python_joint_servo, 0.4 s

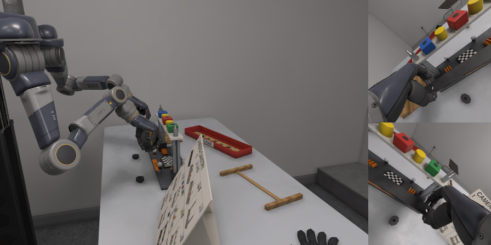R joints 42 27 -82 109 1 -86 46, 451 -84 927, 0 -1 -100, 100 0 0, 25, tips 15 25 124, 24 65 126, 6 65 125, -10 42 56, -22 42 51. L joints 81 55 -103 111 31 -62 38, 456 265 927, 0 0 -100, -100 1 0, 25, tips 15 -25 124, 24 -64 125, 6 -65 125, -10 -42 56, -22 -41 51. Torso joints 660. Base. Camera 338 -1142 1340, 23 93 -29, 97 -24 -2
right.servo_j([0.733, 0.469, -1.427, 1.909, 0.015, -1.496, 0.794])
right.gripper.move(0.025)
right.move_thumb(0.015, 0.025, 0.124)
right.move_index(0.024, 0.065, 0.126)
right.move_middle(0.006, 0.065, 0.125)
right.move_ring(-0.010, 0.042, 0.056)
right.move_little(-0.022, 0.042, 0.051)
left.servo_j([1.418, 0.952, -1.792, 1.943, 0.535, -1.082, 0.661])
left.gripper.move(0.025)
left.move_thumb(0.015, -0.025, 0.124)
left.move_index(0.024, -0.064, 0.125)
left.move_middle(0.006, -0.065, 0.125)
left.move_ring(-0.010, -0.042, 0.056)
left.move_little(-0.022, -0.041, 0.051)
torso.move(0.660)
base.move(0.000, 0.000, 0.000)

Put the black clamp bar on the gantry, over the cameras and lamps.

right.servo_j([0.518, 0.707, -1.184, 1.891, 0.220, -1.653, 0.819])
right.gripper.move(0.010)
right.move_thumb(0.016, 0.041, 0.120)
right.move_index(0.023, 0.056, 0.123)
right.move_middle(0.006, 0.056, 0.122)
right.move_ring(-0.010, 0.043, 0.056)
right.move_little(-0.021, 0.041, 0.051)
left.servo_j([1.250, 1.086, -1.553, 1.929, 0.727, -1.225, 0.659])
left.gripper.move(0.010)
left.move_thumb(0.017, -0.041, 0.119)
left.move_index(0.023, -0.056, 0.122)
left.move_middle(0.005, -0.056, 0.122)
left.move_ring(-0.011, -0.042, 0.057)
left.move_little(-0.021, -0.041, 0.052)
